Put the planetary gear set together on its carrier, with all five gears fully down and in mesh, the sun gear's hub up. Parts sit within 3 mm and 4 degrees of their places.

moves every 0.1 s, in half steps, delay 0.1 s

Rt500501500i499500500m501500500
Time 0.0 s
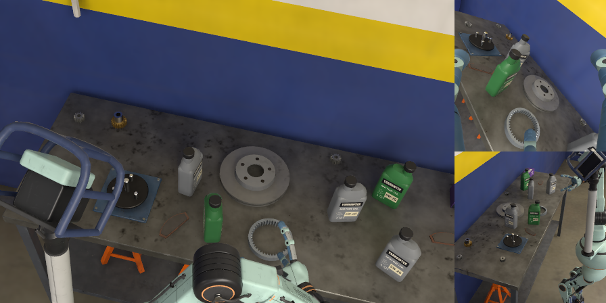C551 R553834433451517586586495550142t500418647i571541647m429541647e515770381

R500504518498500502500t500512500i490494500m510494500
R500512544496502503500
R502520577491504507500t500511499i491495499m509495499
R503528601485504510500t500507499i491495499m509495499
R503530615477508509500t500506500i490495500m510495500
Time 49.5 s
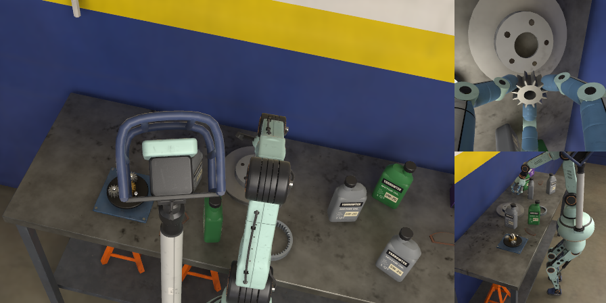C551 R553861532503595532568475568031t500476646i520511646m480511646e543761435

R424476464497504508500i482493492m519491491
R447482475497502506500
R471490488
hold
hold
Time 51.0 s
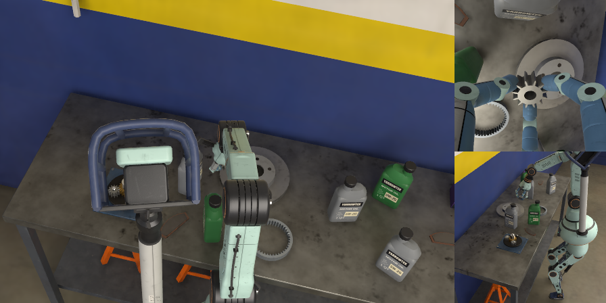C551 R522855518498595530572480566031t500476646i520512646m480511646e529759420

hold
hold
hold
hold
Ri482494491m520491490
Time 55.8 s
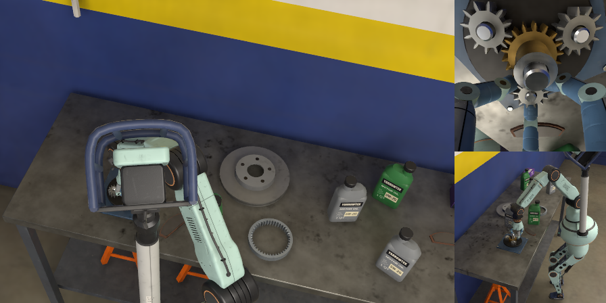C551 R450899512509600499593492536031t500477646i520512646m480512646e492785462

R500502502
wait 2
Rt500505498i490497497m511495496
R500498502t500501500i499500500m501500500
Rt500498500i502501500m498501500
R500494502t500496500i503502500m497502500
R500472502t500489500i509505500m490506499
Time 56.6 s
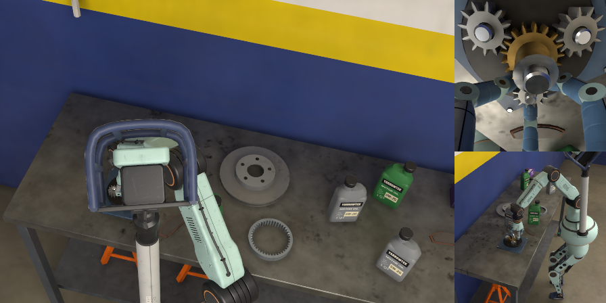C551 R450900512509600499593492536034t500475646i521513646m478513647e492785462

R502444500502500502500t500474500i521512500m478513499
R512414498511500510500t500469500i527515500m471517498
R523394497520500519500t500478500i521511500m479512499
R531392496525500526500i512506500m489506500
R531404496527500526500
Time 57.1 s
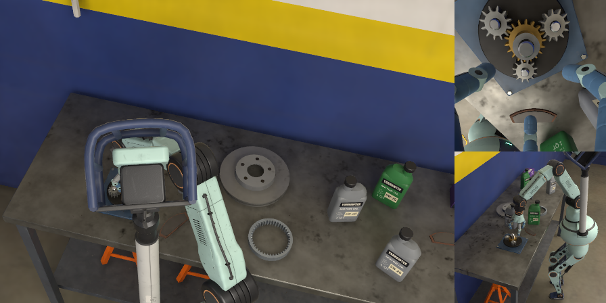C551 R452882513501600508593496536093t500444646i546527647m452528646e501774453

R525426497520500519500
R516450500509500509500m501499500
R508476503
R502494502
hold
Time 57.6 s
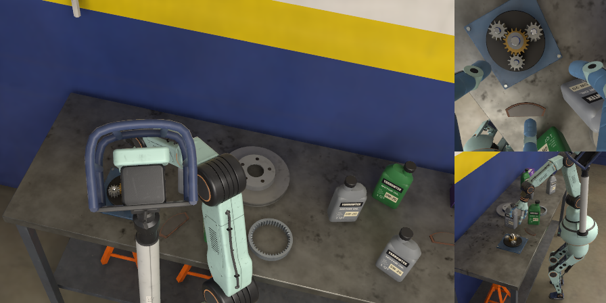C551 R457864513487597522593505536100t500442646i550529647m450529647e515765438

hold
Rt500499500
Rt500491500i508505500m493504500
Rt500474496i523513496m477513496
Rt500459488i537521488m463521489
Rt500461483i537522482m463521483
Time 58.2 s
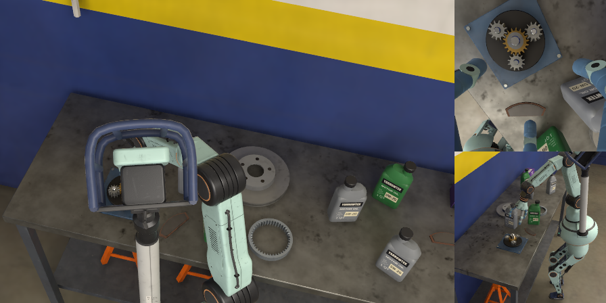C551 R457864513487597522593505536117t500432646i558533647m443533647e515765439

Rt500473484i526515484m474515484
hold
hold
Rt500493494
Rt500498497
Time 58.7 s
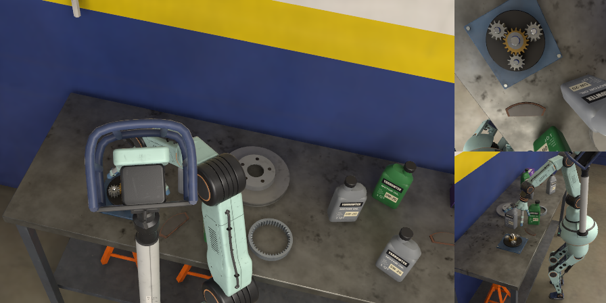C551 R457864513487597522593505536142t500393630i595555629m405555629e515765439

R504496499t500506504i494497504m506497504
R526484501502500500500t500512510i488493509m512493509
R552470503
R580456503506500501500t500501501i498499502m502499502
R603446502508502501500t500507504i490494506m510494506
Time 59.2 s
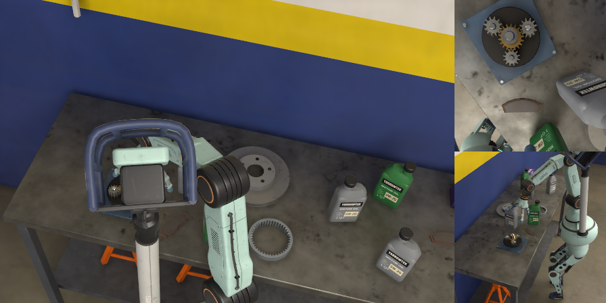C551 R463861513487596523593504536142t500401636i586549636m414550636e518763436

R613442499508502497500t500504502i495497503m505497503
R613444499505502493500t500510506i488493507m513493507
R613450497503504490500t500513506i484491507m516491507
R618454496502504488500t500499500i500500501m500500501
R620458490500504488500i508505496m492505496
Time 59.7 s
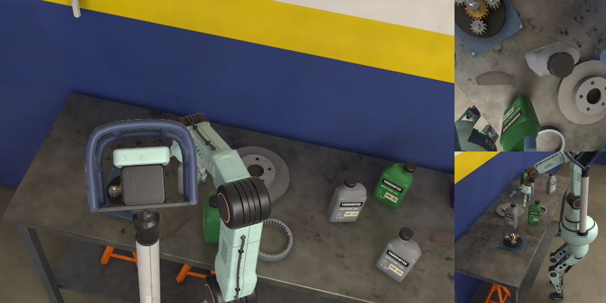C551 R492846514489595529594500534142t500410641i574543643m426543643e529759418

R621464484499504490500i512507494
R622476478500504488500
R621486472498504488500
R620502464498504488500m499500499
R617516457498504488500
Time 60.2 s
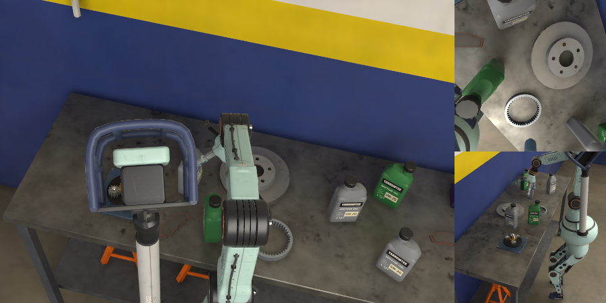C551 R526838509498596529594492532142t500405639i582547639m418548639e528758405

R610536450496504487500
R598554447495502489500
R582576442495502489500
R567590440495504491500
R552602442495504493500
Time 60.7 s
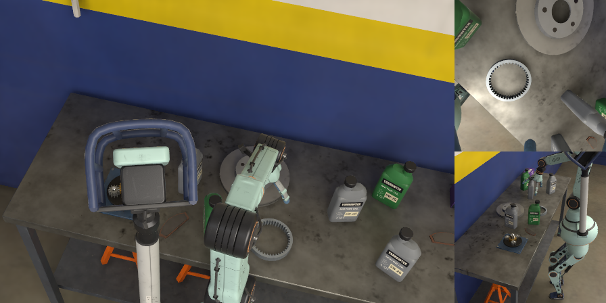C551 R554850495507596527594485530142t500405639i582548639m418547638e521759402

R539610449493502495500
R530616458481502504500
R527618467468502510500
R521616479466502514500
R512606487474500513500
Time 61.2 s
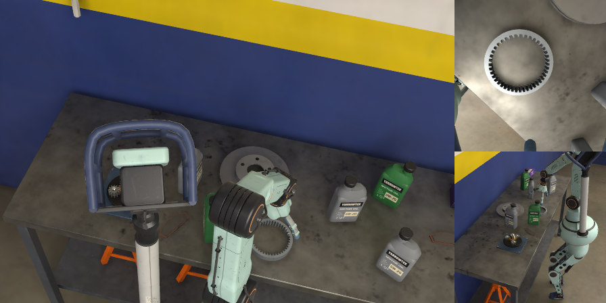C551 R564880482506599513595491530142t500405639i582548639m418547638e527759419

R505580493487500506500
R501554496
R498526498
R500508500500500500500
hold
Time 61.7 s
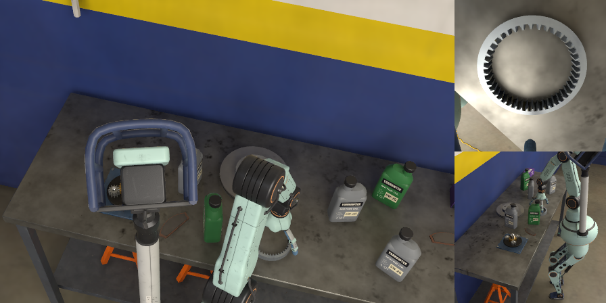C551 R566899480500600501595500530142t500405639i582548639m418547638e538764439

hold
R497510504t500505504i495497504m503498503
R497522508498500498500
R499530508t500506504i495497504m503498503
R499532506t500506503i494497504m505498503
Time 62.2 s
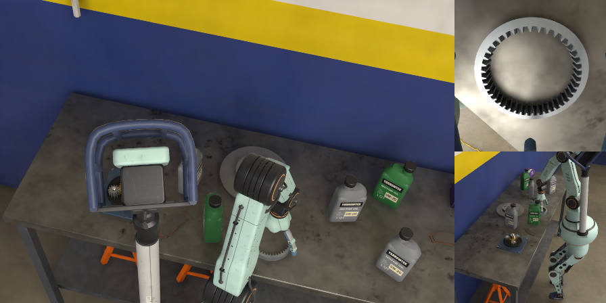C551 R566901480500600500595500530142t500408641i579546641m419546640e540765441

R500528502i494497503m505497503
R500520500i494497503m505497503
R500510500t500502501i495497502
Rt500502501m503498502
Rt500502502i495497501m502499502
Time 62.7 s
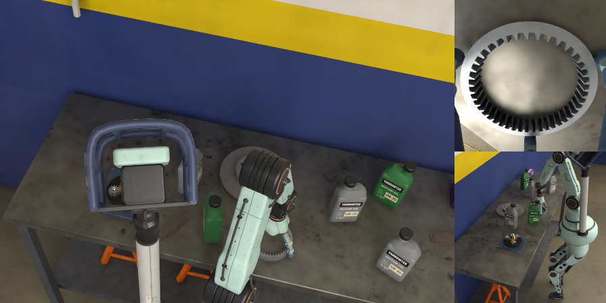C551 R565908481501600500595500530142t500415645i572542646m425543644e542768447

Rt500503502i494496501m502499502
Rt500504501i499499500m498501499
Rt500502500i498499501m501499500
Rt500510503i485491505m514492505
Rt500520506i470482506m528484508
Rt500528506i460477504m537479506
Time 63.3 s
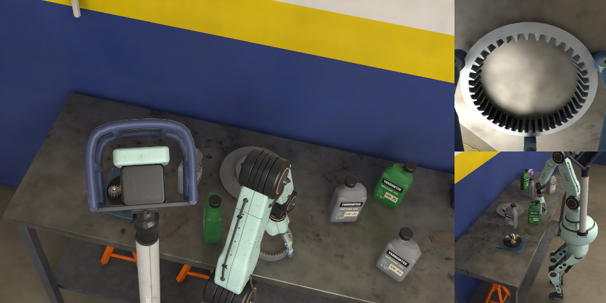C551 R565908481501600500595500530142t500418646i569540646m429541646e542768447

hold
Rt500527505i461478503m534481505
Rt500527505
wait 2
R500472498
R498436500504500499500
